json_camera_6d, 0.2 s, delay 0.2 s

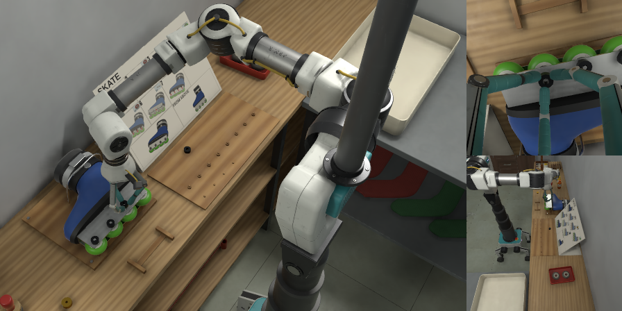R -292 127 1617, -4 60 80, -97 16 -17, 16, tips 0 -12 199, 13 8 199, -13 8 199. Base. Camera 1487, 4 -60 -80
{"arm": {"position": [-0.292, 0.127, 1.617], "rotation": [0.228, 0.780, -0.582, -0.973, 0.159, -0.168], "gripper": 0.016, "thumb": [0.000, -0.012, 0.199], "index": [0.013, 0.008, 0.199], "middle": [-0.013, 0.008, 0.199]}, "base": [0.000, 0.000, 0.000]}

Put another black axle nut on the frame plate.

{"arm": {"position": [-0.290, 0.130, 1.620], "rotation": [0.348, 0.758, -0.551, -0.936, 0.254, -0.242], "gripper": 0.001, "thumb": [0.000, -0.003, 0.196], "index": [-0.001, 0.001, 0.193], "middle": [-0.001, 0.002, 0.194]}, "base": [0.000, 0.000, 0.000]}
